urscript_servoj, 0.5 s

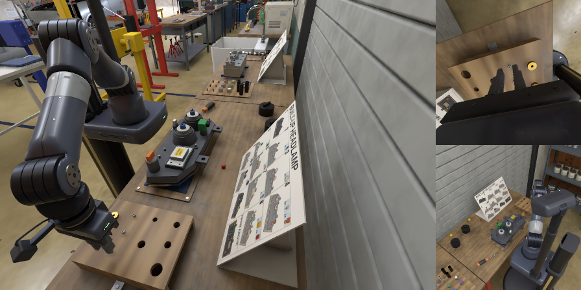R joints 64 61 47 0 71 28, 331 -551 958, 0 0 -100, -100 3 0, 21. Torso joints 561. Base. Camera 649 -701 1417, -20 76 -63, 97 23 -3
servoj([1.1148, 1.0696, 0.8270, 0.0033, 1.2459, 0.4861])
rq_move(206)
set_torso([0.561])
set_base([0.000, 0.000, 0.0000])

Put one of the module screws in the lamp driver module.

servoj([1.1128, 1.0650, 0.8352, 0.0036, 1.2415, 0.4883])
set_base([0.000, 0.000, -0.0002])
